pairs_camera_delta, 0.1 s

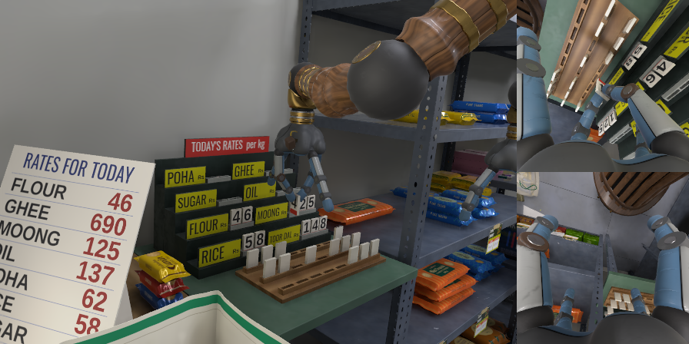R 586 101 968, -6 98 20, -98 -2 -20, 195, tips 0 -110 179, 109 0 179, 0 109 179, -109 0 179. L 94 57 1029, -6 98 21, -89 4 -46, 3, tips 0 11 179, 135 0 167, 0 -11 180, -127 0 172. Base. Camera 436, 7 -98 -20

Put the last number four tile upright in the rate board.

R: position x=+0 y=+0 z=+0 | L: position x=-22 y=-8 z=+4 rotation rx=+0.8 ry=-20.2 rz=-3.7 grip=-3 thumb thumb_x=+0 thumb_y=-5 thumb_z=-3 index index_x=+0 index_y=+0 index_z=+0 middle middle_x=+0 middle_y=+9 middle_z=-5 ring ring_x=+0 ring_y=+0 ring_z=+0 | base forward=+0 left=+0 turn_left=+0.0
